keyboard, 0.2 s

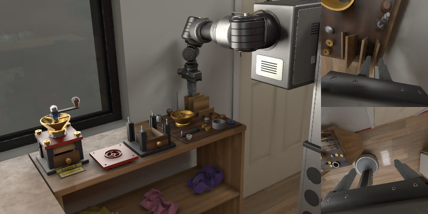R 531 307 1769, 0 100 0, 85 0 52, 110. L 132 575 1746, 0 100 1, -54 0 84, 22. Base. Camera 674, -2 35 94, 100 5 0

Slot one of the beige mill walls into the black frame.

L> f12 w1
